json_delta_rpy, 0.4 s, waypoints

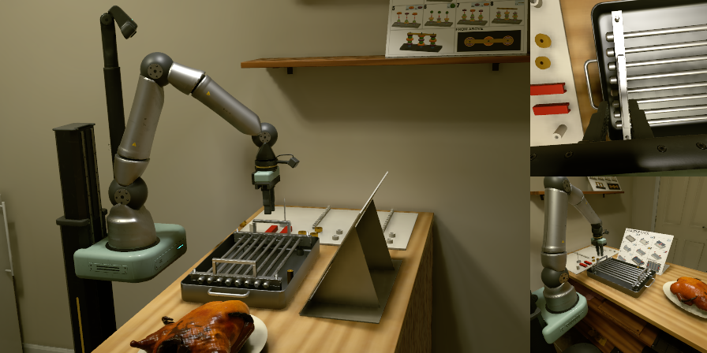R 446 119 141, 3 -1 -100, 2 -100 1, 26. Base. Camera 1052 -1711 690, -31 92 -23, 95 31 -4

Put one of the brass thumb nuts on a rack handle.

{"arm": {"position": {"x": -58.1, "y": 63.3, "z": 14.7}, "rotation": {"roll": 0.4, "pitch": -11.7, "yaw": -0.5}, "grip": 0.38}, "base": {"forward": 0.1, "left": 0.0, "turn_left": 0.0}}
